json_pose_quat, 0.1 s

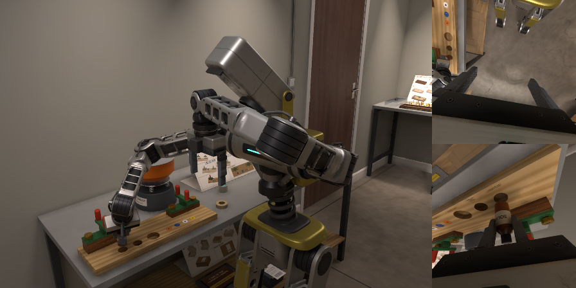R 402 -383 97, -15 -57 -81, 97 -26 0, 32. L 276 -37 391, 0 0 -100, 0 100 0, 110. Base. Camera 841 655 773, -62 -72 -31, -75 66 -3
{"right": {"position": [0.402, -0.383, 0.097], "rotation": [0.187, 0.755, 0.580, -0.244], "gripper": 0.032}, "left": {"position": [0.276, -0.037, 0.391], "rotation": [0.000, 0.001, -1.000, 0.001], "gripper": 0.110}, "base": [0.000, 0.000, 0.000]}

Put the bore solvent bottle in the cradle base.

{"right": {"position": [0.402, -0.383, 0.095], "rotation": [0.186, 0.755, 0.580, -0.243], "gripper": 0.022}}
